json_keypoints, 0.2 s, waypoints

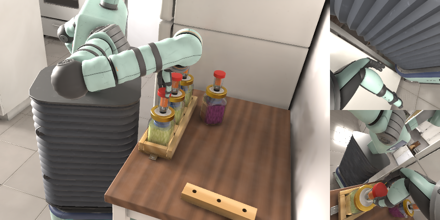R 263 -364 1034, 0 0 -100, -25 97 0, 38, tips 13 12 105, 18 63 105, 4 62 106. L 53 285 513, 0 0 -100, -65 76 0, 81, tips 13 10 103, 18 -89 104, 3 -89 105. Base. Camera 183 -1212 1521, 9 83 -55, 100 -5 8
{"right": {"points": [263.4, -364.1, 1154.1, 270.3, -392.0, 1034.1, 256.2, -336.2, 1034.1], "thumb": [12.8, 12.4, 104.6], "index": [17.7, 63.0, 105.2], "middle": [3.8, 62.1, 105.7]}, "left": {"points": [52.4, 285.0, 633.1, 20.0, 323.2, 513.0, 85.0, 246.4, 513.1], "thumb": [12.7, 10.3, 103.3], "index": [17.8, -89.0, 104.3], "middle": [3.4, -89.5, 105.3]}, "base": [0.0, 0.0, 0.000]}

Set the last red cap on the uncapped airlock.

{"right": {"points": [263.9, -364.8, 1155.6, 271.1, -394.0, 1035.6, 256.4, -335.5, 1035.6], "thumb": [12.8, 10.4, 104.6], "index": [17.7, 65.0, 105.3], "middle": [3.8, 63.7, 105.6]}, "left": {"points": [52.3, 284.9, 633.1, 19.8, 323.2, 513.1, 84.8, 246.4, 513.2]}, "base": [0.1, 0.1, 0.000]}
